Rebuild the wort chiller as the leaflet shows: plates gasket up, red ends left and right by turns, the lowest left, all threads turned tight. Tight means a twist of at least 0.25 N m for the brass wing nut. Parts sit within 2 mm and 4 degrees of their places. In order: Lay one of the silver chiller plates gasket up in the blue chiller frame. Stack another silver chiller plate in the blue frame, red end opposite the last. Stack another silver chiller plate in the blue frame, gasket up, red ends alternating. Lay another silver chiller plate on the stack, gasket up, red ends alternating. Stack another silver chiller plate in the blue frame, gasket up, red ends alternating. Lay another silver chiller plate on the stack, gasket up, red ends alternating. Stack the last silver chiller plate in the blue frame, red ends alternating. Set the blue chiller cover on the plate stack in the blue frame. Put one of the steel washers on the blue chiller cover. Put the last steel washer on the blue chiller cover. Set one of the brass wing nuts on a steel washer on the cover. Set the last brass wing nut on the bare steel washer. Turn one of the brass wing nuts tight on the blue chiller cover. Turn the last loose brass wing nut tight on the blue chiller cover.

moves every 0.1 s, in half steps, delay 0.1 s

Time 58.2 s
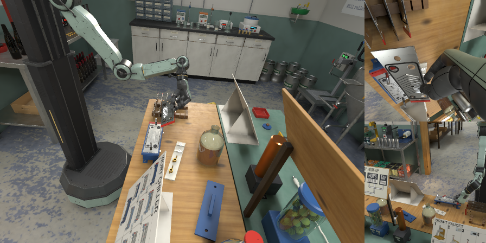C538 R497647463450540423566575496000t518550648i523565650m508554576r486552567e424614505

R449534419498500539500t508529487
R457536420499502536500
R465536425500502533500
R476530442501500525500
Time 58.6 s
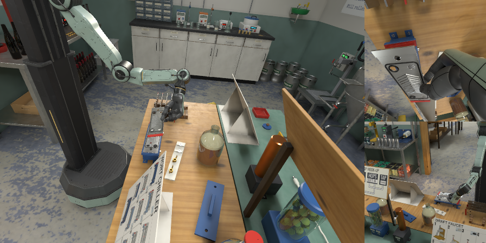C538 R486654444440523423542591495000t518550648i523565650m508554576r486552567e425613497

R485522465501500516500
R494510483500500507500
R498502497
hold
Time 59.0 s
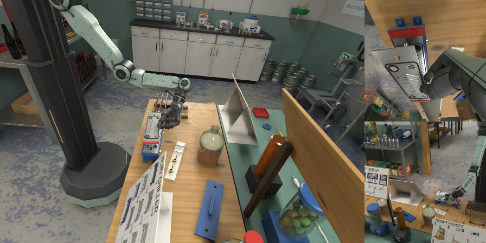C538 R483658437437517424531595495000t518550648i523565650m508554576r486552567e429610493

hold
R502502499499502498500
R503504498499504498500t509529487
R504506500498504497500
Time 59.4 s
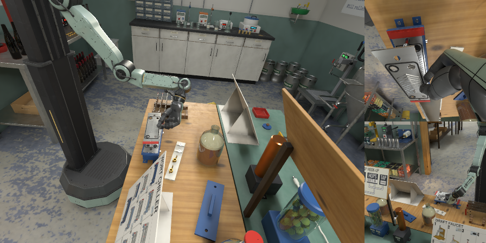C538 R483658437437517424532595495000t518550648i523565650m508554576r486552567e429610493

R506508499497506495500
R504512500497506495500
R503514498498504497500
R502516499
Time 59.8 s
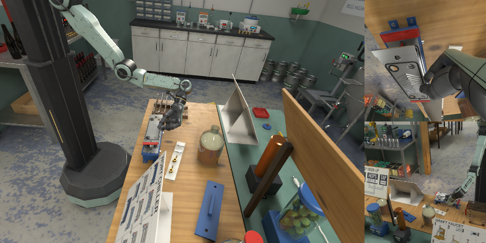C538 R484661437434517427535593491000t519550648i523565650m508554576r486552567e431609492

R500514500
R498510501
R500506500
hold
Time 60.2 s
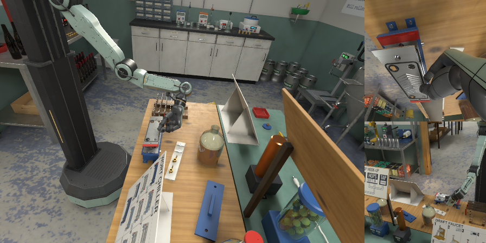C538 R484664437434517427535593491000t519550648i523565650m508554576r486552567e431608492

R500500500
R500500500
hold
Rt510529487
R500500500501500497500
R500504500500500493500
